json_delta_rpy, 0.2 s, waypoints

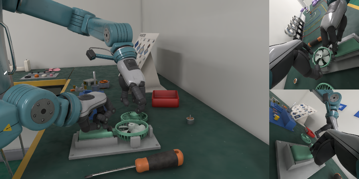R 382 -35 49, 35 37 -86, 60 62 51, 0, tips 21 44 80, 17 48 125, 6 44 74. L 457 -6 73, -1 0 -100, -32 95 0, 28, tips 16 -18 107, 16 -78 110, 6 -44 74. Base. Camera 375 -543 278, 16 95 -26, 98 -17 -3

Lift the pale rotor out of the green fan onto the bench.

{"right": {"position": {"x": -1.0, "y": -3.4, "z": -21.0}, "rotation": {"roll": -2.1, "pitch": 1.6, "yaw": -0.1}, "thumb": {"thumb_x": -0.1, "thumb_y": -0.7, "thumb_z": 0.0}, "index": {"index_x": 2.9, "index_y": -15.0, "index_z": -7.0}, "middle": {"middle_x": 0.3, "middle_y": -0.2, "middle_z": 0.3}}, "left": {"position": {"x": -3.5, "y": -24.6, "z": -8.0}, "rotation": {"roll": -0.5, "pitch": -0.1, "yaw": -3.0}, "grip": 0.24, "thumb": {"thumb_x": 0.0, "thumb_y": -4.0, "thumb_z": -1.0}, "index": {"index_x": 0.1, "index_y": 2.8, "index_z": -2.0}, "middle": {"middle_x": 0.0, "middle_y": 0.0, "middle_z": -0.1}}, "base": {"forward": 0.2, "left": 0.2, "turn_left": 0.0}}
